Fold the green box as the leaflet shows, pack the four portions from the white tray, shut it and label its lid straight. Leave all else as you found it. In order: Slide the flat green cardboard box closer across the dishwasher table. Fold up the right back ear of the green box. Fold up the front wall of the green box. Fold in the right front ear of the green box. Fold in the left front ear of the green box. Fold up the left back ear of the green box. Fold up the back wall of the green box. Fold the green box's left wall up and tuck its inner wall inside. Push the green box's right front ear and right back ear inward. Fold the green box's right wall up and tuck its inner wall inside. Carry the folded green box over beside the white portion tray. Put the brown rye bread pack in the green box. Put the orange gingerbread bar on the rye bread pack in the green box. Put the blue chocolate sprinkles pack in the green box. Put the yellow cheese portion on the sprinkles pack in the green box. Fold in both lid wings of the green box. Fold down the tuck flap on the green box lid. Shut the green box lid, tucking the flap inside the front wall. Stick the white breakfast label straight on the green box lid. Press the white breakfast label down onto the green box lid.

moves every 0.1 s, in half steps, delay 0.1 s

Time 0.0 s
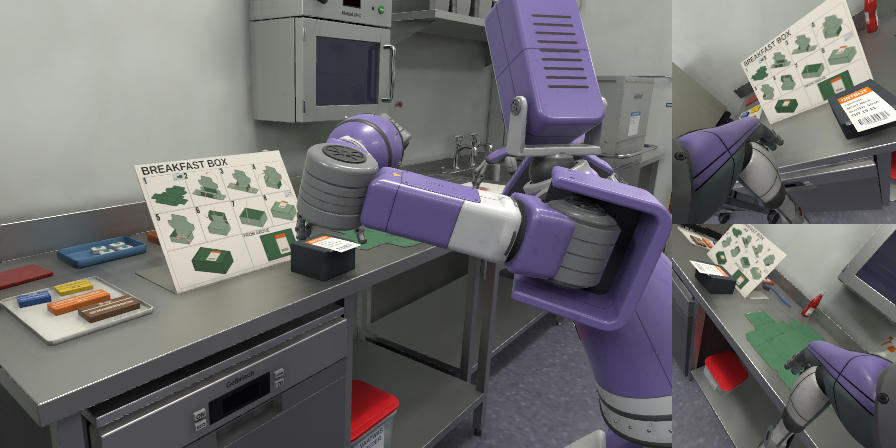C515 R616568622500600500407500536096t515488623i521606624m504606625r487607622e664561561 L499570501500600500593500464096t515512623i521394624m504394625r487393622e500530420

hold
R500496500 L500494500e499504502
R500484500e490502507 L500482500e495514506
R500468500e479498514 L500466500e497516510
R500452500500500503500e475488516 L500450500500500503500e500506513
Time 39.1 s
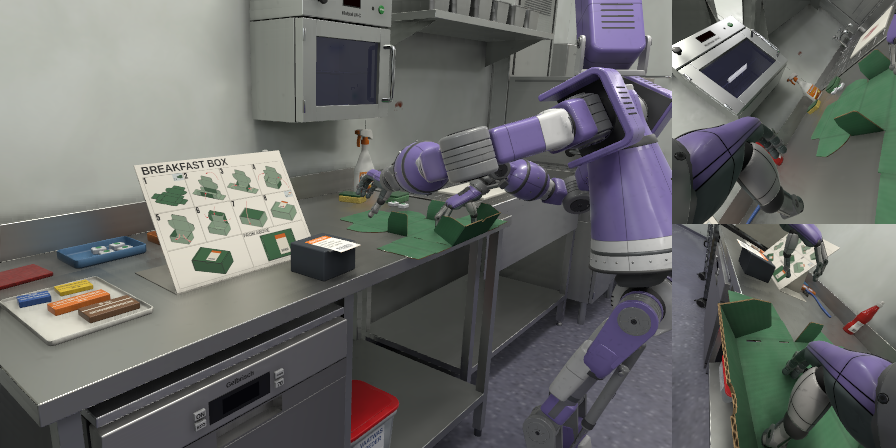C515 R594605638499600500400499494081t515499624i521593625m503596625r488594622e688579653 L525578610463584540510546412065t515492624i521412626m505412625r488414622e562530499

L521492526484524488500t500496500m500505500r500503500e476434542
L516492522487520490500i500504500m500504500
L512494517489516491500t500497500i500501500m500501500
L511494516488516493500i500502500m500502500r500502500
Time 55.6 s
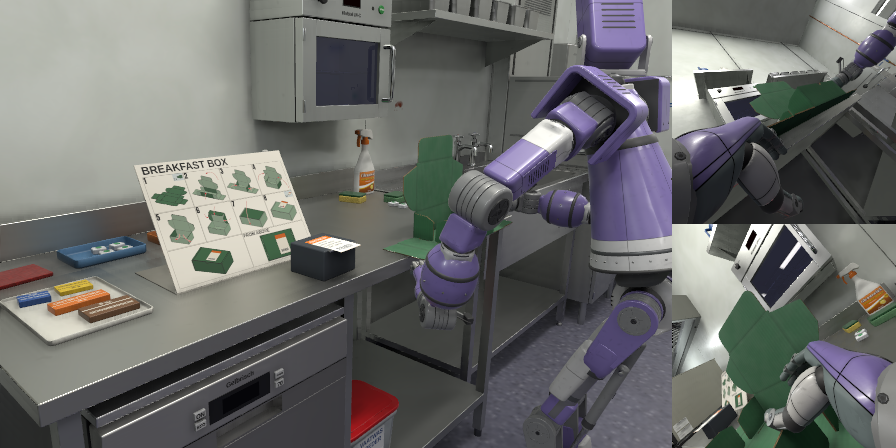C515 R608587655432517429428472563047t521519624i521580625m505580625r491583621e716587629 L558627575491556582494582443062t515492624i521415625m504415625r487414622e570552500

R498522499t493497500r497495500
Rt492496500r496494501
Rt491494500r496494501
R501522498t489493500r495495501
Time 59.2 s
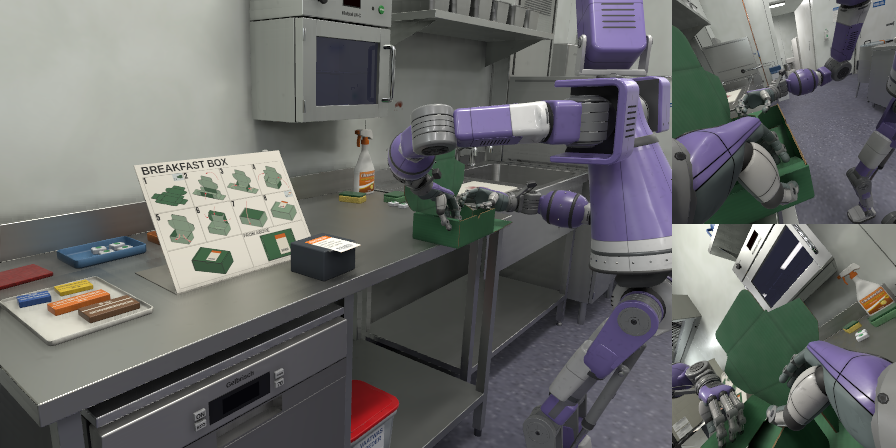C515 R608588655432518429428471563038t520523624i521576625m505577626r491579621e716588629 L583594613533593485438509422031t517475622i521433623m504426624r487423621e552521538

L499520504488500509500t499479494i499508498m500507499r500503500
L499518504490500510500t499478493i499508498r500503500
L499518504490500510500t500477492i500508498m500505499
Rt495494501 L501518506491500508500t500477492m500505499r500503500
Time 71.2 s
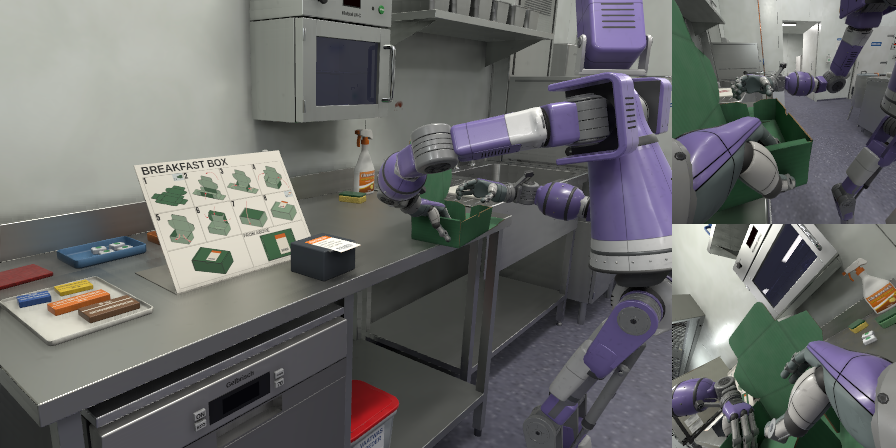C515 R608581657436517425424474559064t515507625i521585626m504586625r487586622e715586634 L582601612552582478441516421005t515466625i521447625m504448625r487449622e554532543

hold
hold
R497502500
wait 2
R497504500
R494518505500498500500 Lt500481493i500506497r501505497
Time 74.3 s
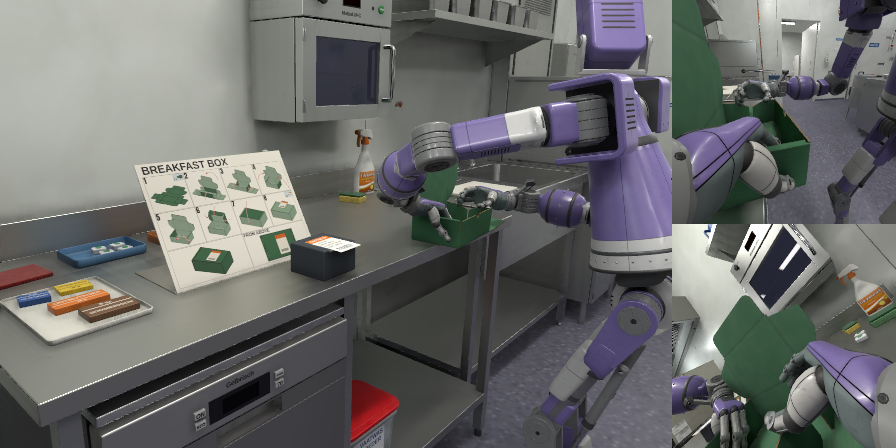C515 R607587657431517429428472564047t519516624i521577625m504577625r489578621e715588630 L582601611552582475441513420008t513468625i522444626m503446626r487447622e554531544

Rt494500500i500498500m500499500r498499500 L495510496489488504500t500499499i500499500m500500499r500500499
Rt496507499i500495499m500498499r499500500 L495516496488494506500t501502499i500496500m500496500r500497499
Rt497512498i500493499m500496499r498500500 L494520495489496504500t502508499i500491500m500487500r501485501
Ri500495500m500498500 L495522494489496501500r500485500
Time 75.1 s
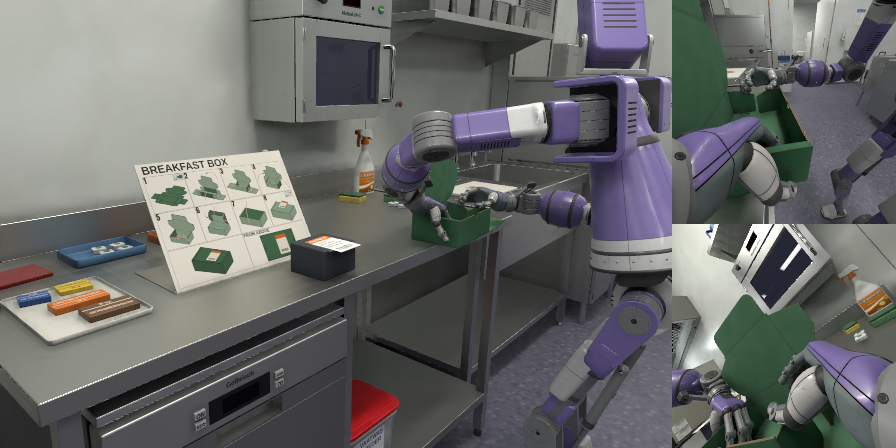C515 R608588656431517429428471563033t520526623i521573625m504575625r491583621e715588629 L581602611544585471446499416025t515474624i521435625m503434626r488433621e553526544

Rt495493501m500501500
Rt495493501i500502500 L499518492494496488500t500496500i500505500m500505500r500504500
Rm500502500 L499514492505498481500r500505500
Rt495493500 L499510494512498474500t500496500i500506500m500506500r500505500
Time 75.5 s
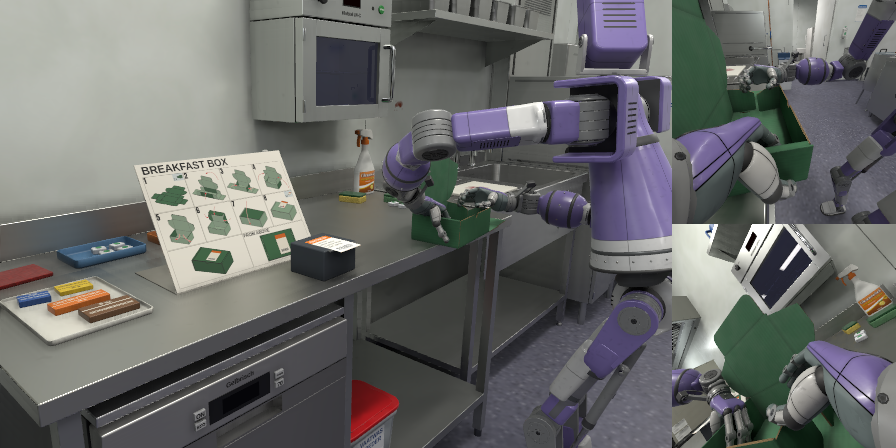C515 R608587656431517430428471563037t521524624i521576625m505576625r491583621e715588629 L581602611544585471446499416020t515471624i521437626m504436626r488435622e553525544

L499506494516498472500t500497501i500506500m500506500r500505500
L499504494514500475500t500497501i500506500m500506500r500505500
Rt494493501 L496502495509508482500t500501500i500506500m500506500r500505500
L496500495504512488500i500506499m500506499r500505500
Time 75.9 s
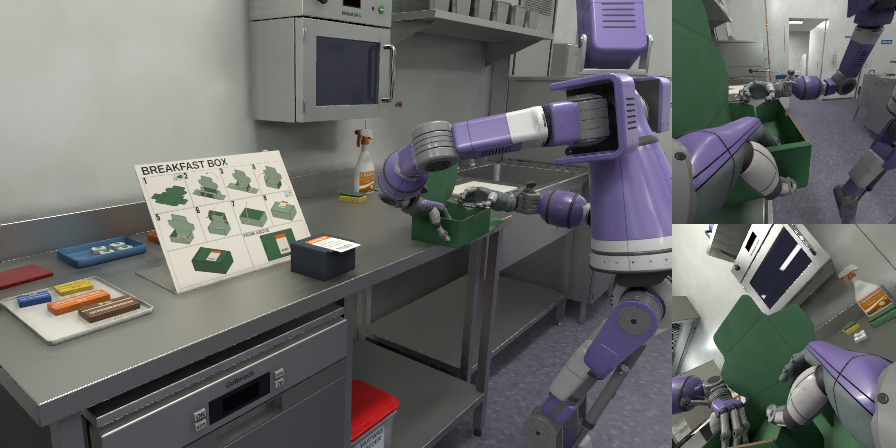C515 R608587656431517430428471563039t521524623i521577625m505577625r491582621e715588629 L582601611553582479444516419012t514470625i521444626m504444626r488442622e554531541

L498502496502508491500t501494498i500502499m500501499r500507500
Lt501489498i500504498m500500499r500507500
Lt501484496i499506497m500501498
Lt502483496i499508497m500503499
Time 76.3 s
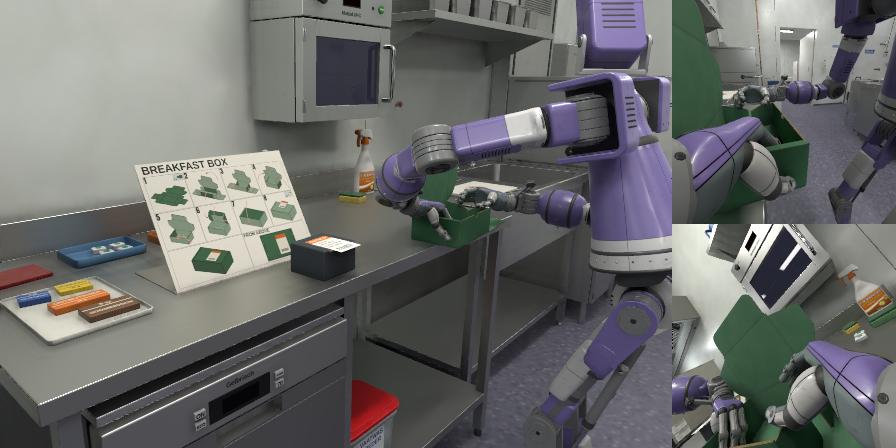C515 R607587656431517430428471563040t520522624i521577625m505577625r491582621e715588629 L582601611555580477440519422006t515467624i521446625m504446625r487449622e554533544

Rr498497500 Lt502484495i499508497r501503498
R501510498t495494500i500501500r497497500 Lt502482494i500509496m500503499r501504498
R501492498t495495500i500500501m499500500 Li500510496
R501474498t495491500i500504500m499504500r497500500 Lr500503499
R501464498t497496500i500502500m499503500r498499500
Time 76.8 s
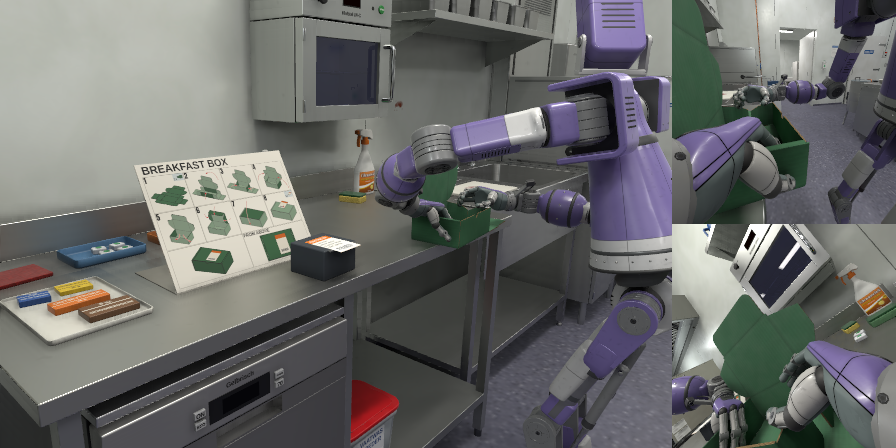C515 R608587656431518429428473563043t518520624i521577625m505577625r490581621e715587630 L582601611555580477439519423005t515467625i521446625m504447624r488449622e554533544

R520474510509502502500t499494500i500505500m500505500r499503500
R548498526524502505500t500493500i500506500m500506500r499505500 L497504498500502497500
R570516541534502506500 L497504498500504497500
R574524544536504505500t500496500 L497504498497506498500r501504498
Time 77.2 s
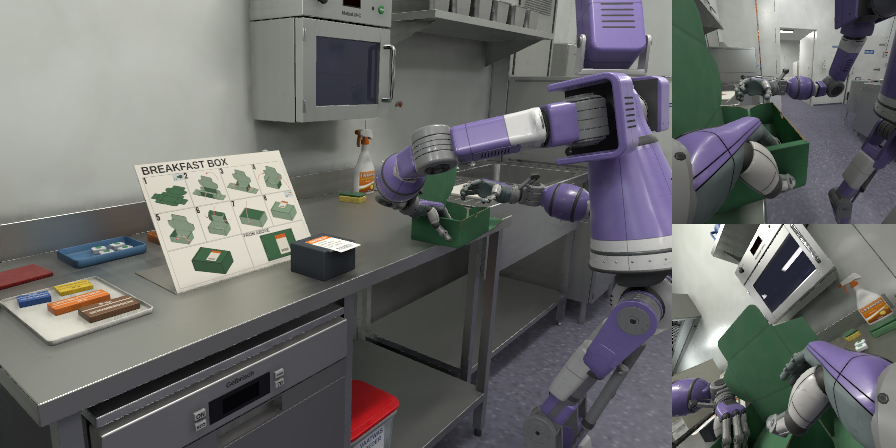C515 R612582659430522432429467562056t515512624i521582625m504583625r488583621e719586631 L582601611555580477439519423005t515466624i521446625m504447625r487449622e554533544

R577528544538504506500 L498502496497506498500
R576530543538502506500 L498504496500506497500
R574534542539502505500 L498508496500504497500
R575536540541502506500 L498514499
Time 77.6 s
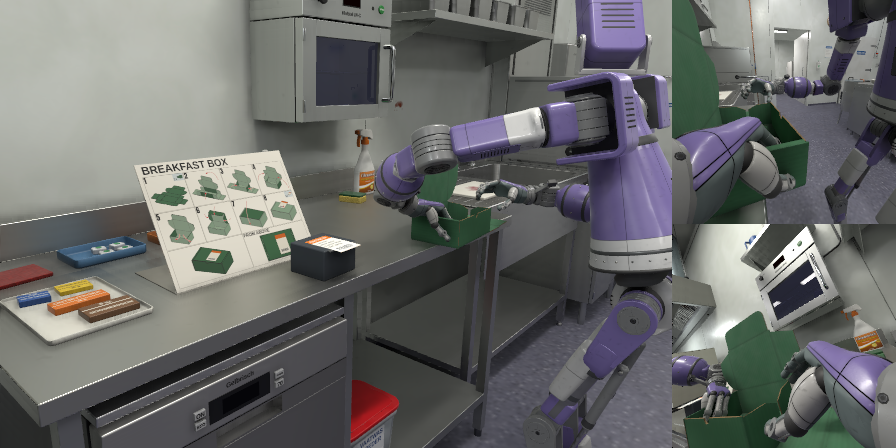C515 R628587668428536441432449552062t515508624i521585625m504586625r487585621e725584628 L581601610554580474436519426005t515466624i521446625m504447625r488450622e555533546

R572540537538504506500 L500516500
R570542536538504506500 L500516497
R567550534539502505500
R564554531539502505500
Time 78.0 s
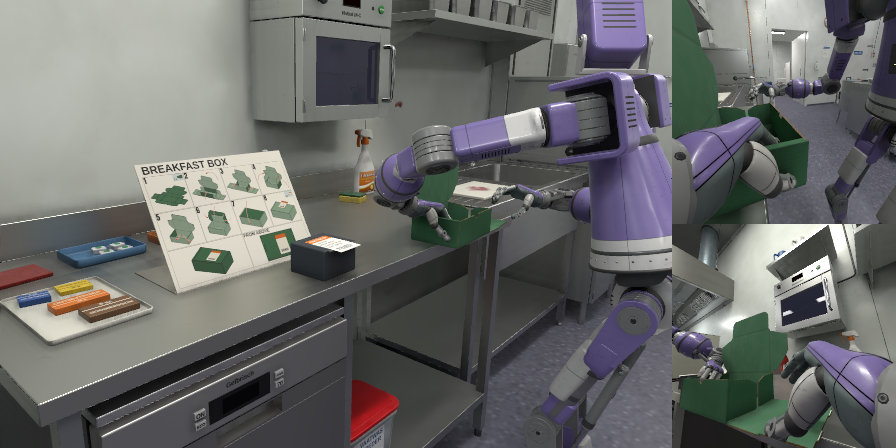C515 R643595676424548455436433537062t515508624i521585625m504586625r487585621e727584626 L581601611553581475435520427005t516466624i522446625m504447624r488450622e555534546

R559560528539502505500
R554564521538504506500 L500514497
R542572514541504506500
R528576506539502505500
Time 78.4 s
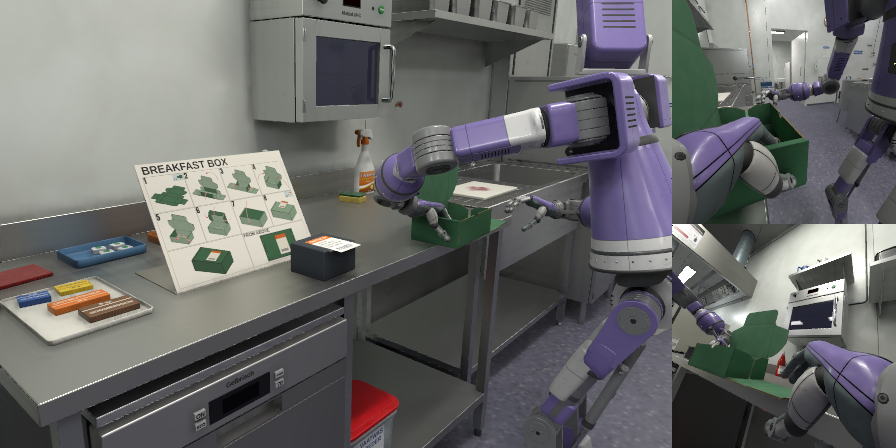C515 R656608682421555471439423519063t515508624i521585625m504586625r487585621e726584627 L581601611553581475435520427005t517466624i522446625m504447624r488450622e555533546

R508574499538502504500
R489562491535502504500
R467550484532502504500
R446534481530502503500e475516483
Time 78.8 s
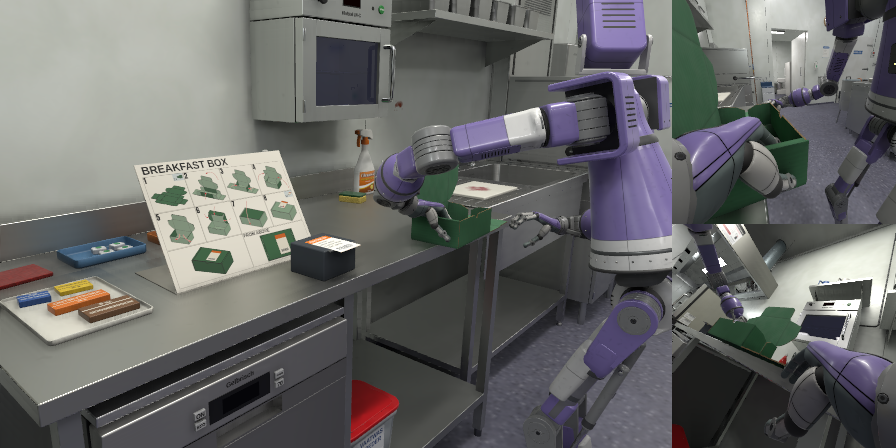C515 R659622682419557488443418499063t515508624i521585625m504586625r487585621e721586627 L581601611553581475435520427005t517466624i522446625m504447624r488450622e555534546

R451520485522502501500e482512484
R473508492512502501500
R492500501
hold
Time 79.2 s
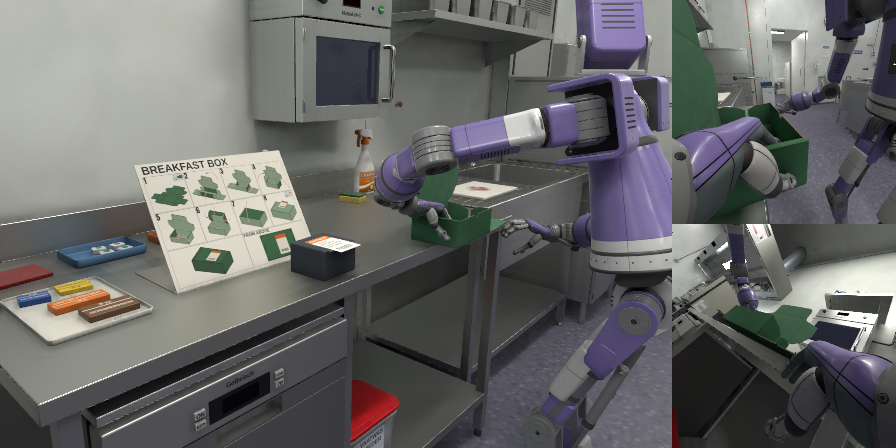C515 R650627680417556499444418486063t515508624i521585625m504586625r487585621e716589624 L581601611553581475435520427005t517466624i522446625m504447624r488450622e555534546

hold
hold
R494484508500492497500
R492462514499482494500
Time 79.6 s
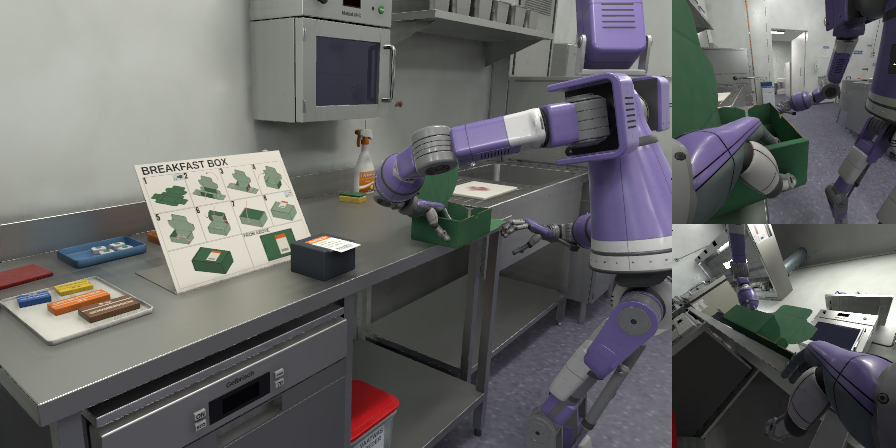C515 R650627680417556498444418486063t515508624i521585625m504586625r487585621e716589624 L581601611553581475435520427005t517466624i522446625m504447624r488450622e555534546

R494432518500474487500
R496414515500470480500
R491408511501468478500m500500501
R482414507503468480500r500501500
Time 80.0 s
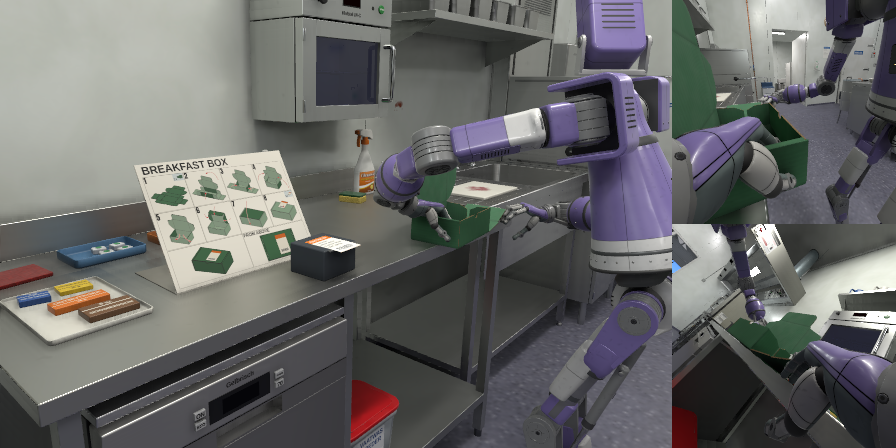C515 R650612682426565484440424475062t515508624i521585625m504585625r487585621e720585632 L581601611553581475435520426004t517465624i522445625m504447624r488450622e555534546

R473418499504466478500
R469420491504466478500
R461422485507466478500
R455426476507468478500e484464563
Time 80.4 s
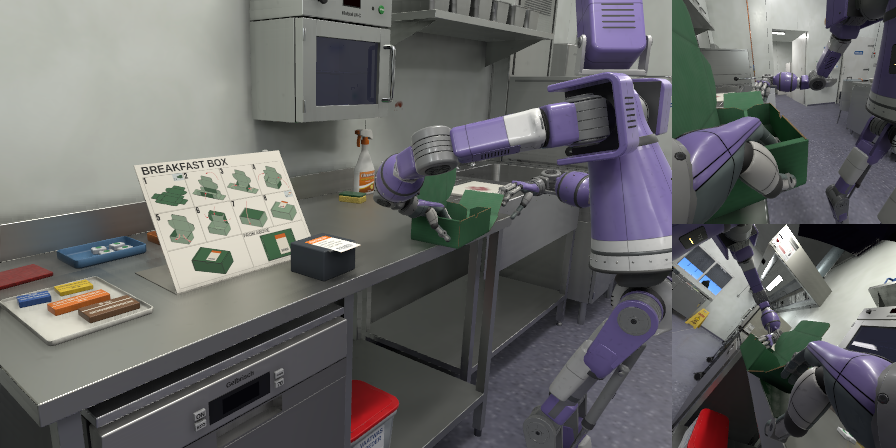C515 R645596681442576470437435458062t515508624i521585625m504585626r487586621e722578645 L581601611553581475435520426005t517465624i522445625m504447624r488450622e555534546

R448430466511470476500
R443438456513472477500m500502499
R432444448515474477500
R427452441517476478500
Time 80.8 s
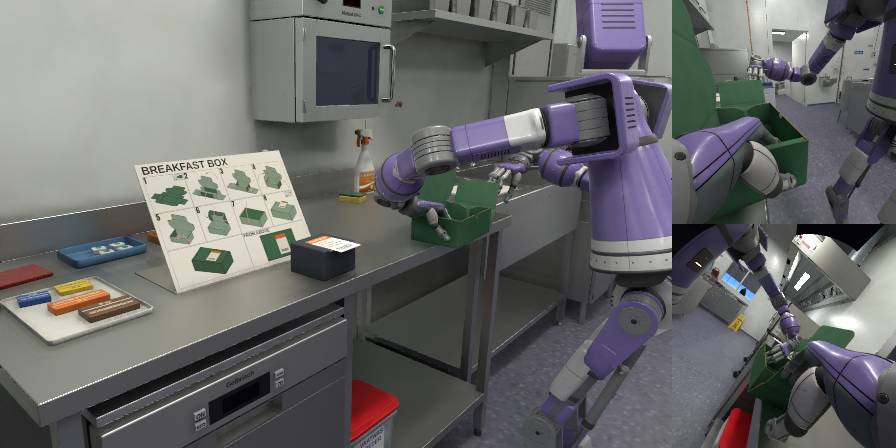C515 R633581672466588467438453438062t515508624i521585625m504585625r487586621e714570659 L581601611553581475435520427004t517465624i522445625m504447624r488450622e555534546

R424466434519480479500
R425480430517484478500
R433500433513490473500
R444518442507494468500t500501500i500499500r500499500
